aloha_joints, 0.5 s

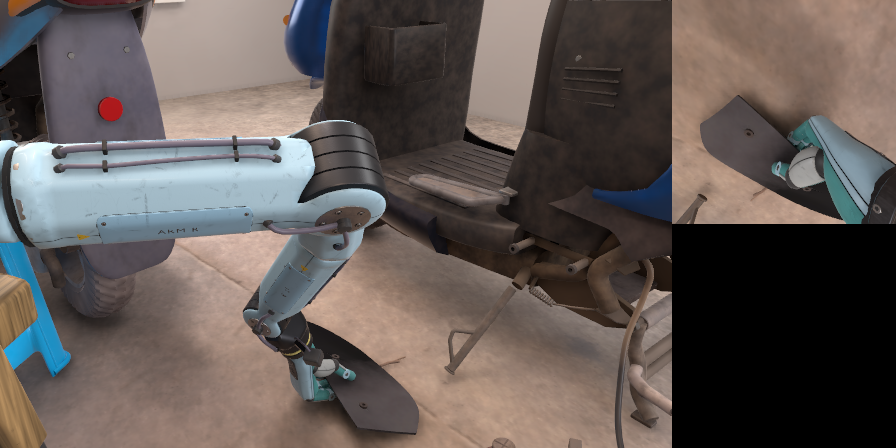R joints 71 87 38 108 38 -48 120, 748 -428 40, 56 -68 -47, -30 36 -88, 5, tips 15 35 124, 20 55 126, 3 54 125, -13 53 122, -28 54 109. Torso joints 83. Camera -88 -545 744, 90 14 -41, 15 -99 -1
[1.234, 1.516, 0.663, 1.891, 0.663, -0.845, 2.091, 0.05, 0.015, 0.035, 0.124, 0.020, 0.055, 0.126, 0.003, 0.054, 0.125, -0.013, 0.053, 0.122, -0.028, 0.054, 0.109, 0.083]

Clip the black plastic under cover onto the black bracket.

[1.312, 1.331, 0.727, 2.051, 0.643, -0.885, 2.116, 0.00, 0.020, 0.076, 0.101, 0.019, 0.031, 0.113, 0.004, 0.044, 0.120, -0.012, 0.047, 0.119, -0.027, 0.052, 0.109, 0.083]
